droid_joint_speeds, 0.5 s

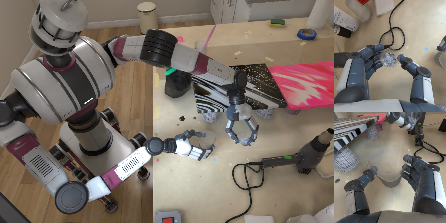R joints 78 5 91 90 3 32 -28, 606 257 63, 52 80 -31, 84 -55 0, 58, tips 0 -40 145, 23 37 147, 0 36 147, -23 35 147. L joints 139 -11 -42 93 -80 62 116, 730 327 132, 54 -34 -77, -83 -39 -41, 35, tips 0 26 145, 23 -23 146, 0 -26 147, -23 -24 146. Torso joints 115. Camera 855 -186 861, -47 45 -76, 74 67 -6

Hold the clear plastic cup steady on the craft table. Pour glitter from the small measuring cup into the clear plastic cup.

[0.04, 0.05, 0.01, -0.04, 0.10, -0.10, -0.07, 0.65, 0.000, 0.000, 0.000, 0.000, 0.000, 0.000, 0.000, 0.000, 0.000, 0.000, 0.000, 0.000, 0.12, -0.04, 0.06, 0.10, -0.18, 0.05, -0.62, 0.84, 0.000, 0.000, 0.000, 0.000, 0.000, 0.000, 0.000, 0.000, 0.000, 0.000, 0.000, 0.000, 0.001]
